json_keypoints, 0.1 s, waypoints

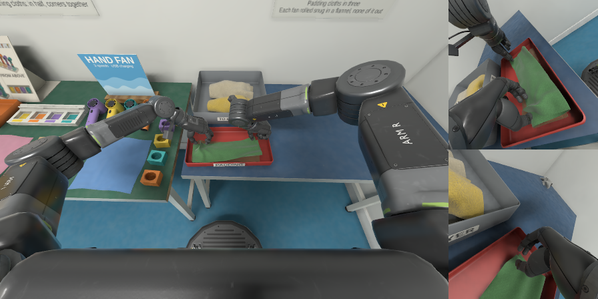R 510 -139 819, 0 0 -100, 37 -93 0, 17, tips 15 31 124, 23 63 126, 7 62 126, -10 40 66, -22 39 59. L 480 101 825, 0 0 -100, -13 99 0, 31, tips 15 -24 124, 24 -70 125, 6 -70 125, -10 -40 66, -21 -39 59. Base. Head 0 55. Camera 82 1 1378, 54 0 -84, 0 -100 0
{"right": {"points": [509.8, -139.8, 939.0, 503.2, -122.4, 819.0, 516.8, -156.3, 818.9], "thumb": [14.9, 30.9, 124.4], "index": [23.4, 62.8, 125.7], "middle": [6.7, 62.0, 125.7], "ring": [-10.1, 40.1, 66.2], "little": [-21.7, 38.9, 59.4]}, "left": {"points": [480.0, 101.1, 944.8, 476.9, 126.1, 824.7, 483.8, 75.4, 824.9], "thumb": [15.3, -23.8, 124.0], "index": [23.6, -69.9, 124.9], "middle": [6.0, -69.9, 124.9], "ring": [-10.0, -40.0, 66.3], "little": [-21.1, -39.2, 59.4]}, "base": [0.0, 0.0, 0.000], "head": [0.001, 0.960]}

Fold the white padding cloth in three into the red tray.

{"right": {"points": [509.1, -139.2, 941.0, 502.9, -122.3, 820.9, 516.9, -156.9, 821.1], "thumb": [14.9, 30.7, 124.4], "index": [23.4, 62.7, 125.7], "middle": [6.4, 62.3, 125.9], "ring": [-10.1, 40.3, 65.7], "little": [-21.3, 38.9, 58.5]}, "left": {"points": [480.6, 92.9, 944.2, 476.9, 125.6, 826.0, 483.8, 74.9, 822.9], "thumb": [15.3, -23.2, 124.1], "index": [23.6, -71.1, 124.7], "middle": [6.3, -70.5, 125.0], "ring": [-10.2, -40.2, 65.6], "little": [-20.8, -39.2, 59.6]}, "base": [0.0, 0.7, 0.000], "head": [0.001, 0.957]}
